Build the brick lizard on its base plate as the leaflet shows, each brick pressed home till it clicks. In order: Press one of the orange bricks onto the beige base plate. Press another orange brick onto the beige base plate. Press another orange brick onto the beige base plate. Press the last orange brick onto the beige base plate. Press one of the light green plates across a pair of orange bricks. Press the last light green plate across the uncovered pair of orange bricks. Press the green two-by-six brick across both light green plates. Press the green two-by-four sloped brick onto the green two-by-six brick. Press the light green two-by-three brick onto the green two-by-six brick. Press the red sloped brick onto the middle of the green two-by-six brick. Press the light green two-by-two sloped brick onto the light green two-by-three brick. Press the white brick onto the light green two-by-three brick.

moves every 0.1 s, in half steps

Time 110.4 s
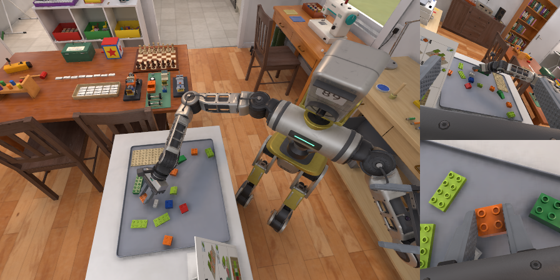C551 R431707335448571452432500573030e481653426 L593611288401507515512468594110e666677280

R506488567502462499500
R507492569502462499500
R508492568500462500500
R507494569500462500500
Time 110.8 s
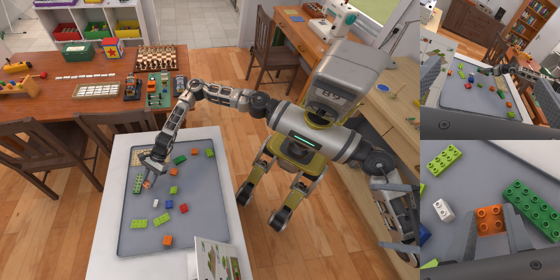C551 R432705350463571440415500552030e486647442 L593611288401507515512468594110e665677280

R507496569500460500500
R507498569500460500500
R508500568500462500500
R508500568500460500500
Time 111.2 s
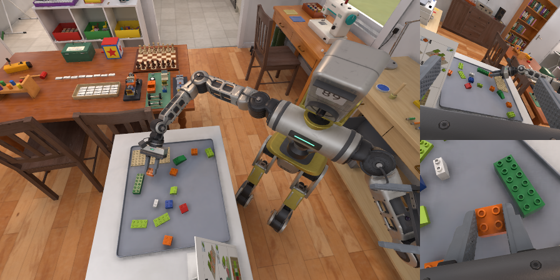C551 R434705365481571432404500526030e491643451 L593611288401507515512468594110e666677280

R508500568500460500500
R508502568499460498500
R510506566499462498500
R508510559500466500500
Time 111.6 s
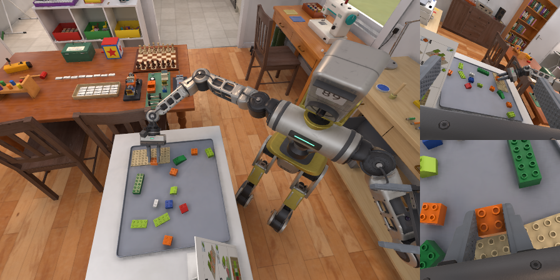C551 R435705380501571429400500498030e493642453 L593611288401507515512468594110e666677280

R506514548500474500500
R505522527500484500500
R502526511
R499516503501498502500
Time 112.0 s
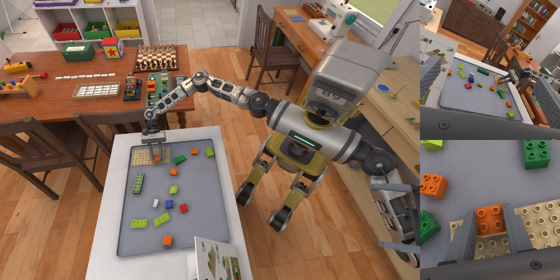C551 R436710385508571430401500488030e492643452 L593611288401507515512468594110e666677280

hold
R500500500
hold
R499502498
R499504498
